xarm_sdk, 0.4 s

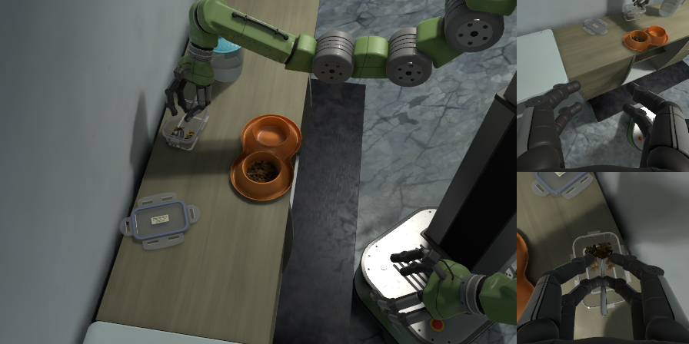R 591 -572 76, 48 16 -86, 41 -91 6, 22, tips 18 -19 146, 18 19 147, -18 6 143, -18 -7 142. L 559 100 227, 25 -68 -69, -94 -34 -1, 64, tips 18 40 147, 18 -40 147, -18 -40 146, -18 40 146. Camera 969 273 1128, -33 -46 -82, -81 59 0
right.set_servo_cartesian([590.8, -572.3, 75.6, 176.1, -30.2, 26.4])
right.set_gripper_position(147)
right.move_thumb(18.4, -19.0, 146.5)
right.move_index(18.4, 18.8, 146.7)
right.move_middle(-18.4, 6.0, 142.6)
right.move_ring(-18.4, -6.6, 142.3)
left.set_servo_cartesian([559.5, 100.2, 227.2, -179.2, -46.6, -70.7])
left.set_gripper_position(435)
left.move_thumb(18.4, 40.3, 146.7)
left.move_index(18.4, -40.2, 146.6)
left.move_middle(-18.4, -40.3, 146.4)
left.move_ring(-18.4, 40.3, 146.3)

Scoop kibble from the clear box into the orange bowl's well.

right.set_servo_cartesian([577.5, -575.8, 76.0, 175.1, -46.9, 25.6])
right.set_gripper_position(146)
right.move_thumb(18.4, -19.1, 147.0)
right.move_index(18.4, 19.2, 147.0)
right.move_middle(-18.4, -12.4, 131.7)
right.move_ring(-18.4, 11.8, 131.5)
left.set_servo_cartesian([559.9, 100.5, 227.0, -179.3, -46.6, -70.7])
left.set_gripper_position(438)
left.move_thumb(18.4, 39.8, 146.7)
left.move_index(18.4, -40.5, 146.6)
left.move_middle(-18.4, -40.9, 146.4)
left.move_ring(-18.4, 40.9, 146.3)
